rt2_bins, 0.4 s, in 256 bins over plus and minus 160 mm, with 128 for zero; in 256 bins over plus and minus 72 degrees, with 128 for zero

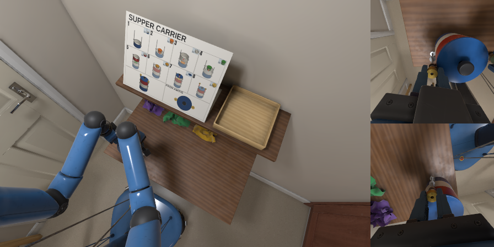R 410 115 180, 0 0 -100, -100 6 0, 21. L 388 248 178, 0 0 -100, -26 -97 0, 22. Base. Camera 293 -184 1037, 36 17 -92, 47 -88 2

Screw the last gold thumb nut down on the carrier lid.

0 128 128 128 128 128 59 255 128 128 128 128 128 128 212 128 128 128
